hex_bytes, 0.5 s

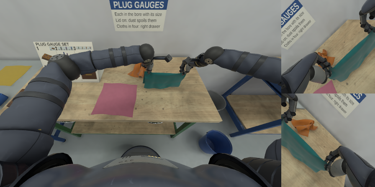R 282 430 473, 0 100 0, -18 0 98, 0, tips 16 42 122, 23 57 125, 5 56 124, -10 43 56, -22 42 51. L 55 418 470, 0 100 0, -17 0 -99, 0, tips 16 -43 122, 23 -56 125, 4 -55 124, -10 -43 56, -22 -42 51. Base. Head 0 54. Camera 1493, 0 81 58, 100 0 0

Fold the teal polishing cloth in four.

7FB7E1836800800800FFF80080080080080080080080080080080080080080080080B81C837800800800FFF800800800800800800800800800800800800800800800800800800800800
